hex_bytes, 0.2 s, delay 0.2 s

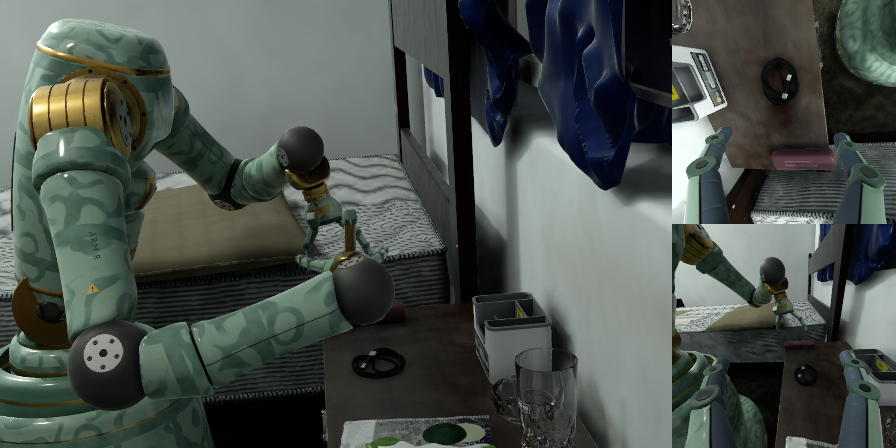R -17 307 1049, -11 7 99, 99 1 11, 83, tips 0 -50 96, 0 49 97. L -26 390 1314, 25 97 -3, -94 25 25, 81, tips 0 46 97, 0 -46 97. Camera 552, -2 25 97, 100 8 0

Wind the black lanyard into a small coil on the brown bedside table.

80080080080080080000080080080080080080080080080080080080000E800800800800800800
